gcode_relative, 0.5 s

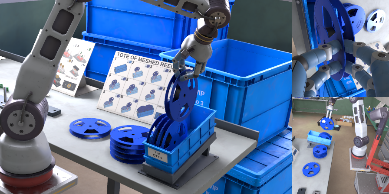R 689 -291 402, 18 43 -88, -10 90 42, 0, tips 18 -6 145, 18 8 146, -18 8 146, -18 -7 145. Base. Camera -471 -952 802, 77 53 -35, 59 -80 8

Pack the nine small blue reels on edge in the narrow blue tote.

G91 G1 X17.1 Y3.0 Z-88.0 A2.9 B-0.1 C0.5 S0.0
